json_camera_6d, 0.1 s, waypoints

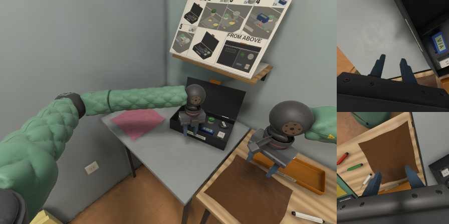R 302 177 523, 0 78 63, -58 -51 63, 59. L 104 101 760, -1 81 58, 98 -10 16, 38. Base. Head 20 39. Camera 676, 0 -77 -63
{"right": {"position": [0.302, 0.177, 0.523], "rotation": [-0.814, 0.366, -0.450, -0.581, -0.512, 0.633], "gripper": 0.059}, "left": {"position": [0.104, 0.101, 0.760], "rotation": [-0.189, -0.570, 0.799, 0.982, -0.104, 0.158], "gripper": 0.038}, "base": [0.000, 0.000, 0.000], "head": [0.355, 0.679]}

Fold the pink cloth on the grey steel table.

{"right": {"position": [0.251, 0.156, 0.563], "rotation": [-0.819, 0.367, -0.441, -0.574, -0.517, 0.636], "gripper": 0.059}, "left": {"position": [0.037, 0.105, 0.759], "rotation": [-0.468, -0.543, 0.697, 0.884, -0.290, 0.367], "gripper": 0.038}, "base": [0.000, 0.000, 0.000], "head": [0.356, 0.676]}
